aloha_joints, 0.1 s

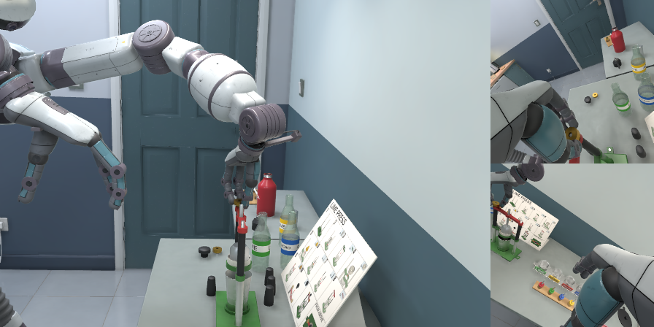R joints -2 65 58 129 79 -97 17, 432 -543 444, 0 0 -100, 100 0 0, 119, tips 21 -14 152, 30 130 154, 6 130 155. L joints 127 -9 -129 59 124 -104 170, 735 -97 292, -1 0 -100, 45 -89 0, 20, tips 21 -38 153, 30 -78 154, 5 -79 154. Torso joints 511. Base. Camera 658 -1318 702, 7 97 -25, 100 -6 4
[2.211, -0.157, -2.247, 1.028, 2.159, -1.813, 2.971, 0.17, 0.021, -0.038, 0.153, 0.030, -0.078, 0.154, 0.005, -0.079, 0.154, -0.027, 1.129, 1.020, 2.253, 1.375, -1.700, 0.294, 1.00, 0.021, -0.014, 0.152, 0.030, 0.130, 0.154, 0.006, 0.130, 0.155, 0.511, 0.000, 0.000, 0.000]

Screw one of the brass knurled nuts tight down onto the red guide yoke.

[2.192, -0.092, -2.121, 1.165, 1.897, -1.808, 2.807, 0.05, 0.022, -0.049, 0.150, 0.029, -0.069, 0.152, 0.006, -0.075, 0.153, -0.026, 1.130, 1.021, 2.255, 1.376, -1.701, 0.295, 1.00, 0.021, -0.014, 0.152, 0.030, 0.130, 0.154, 0.006, 0.130, 0.155, 0.511, 0.000, 0.000, 0.000]
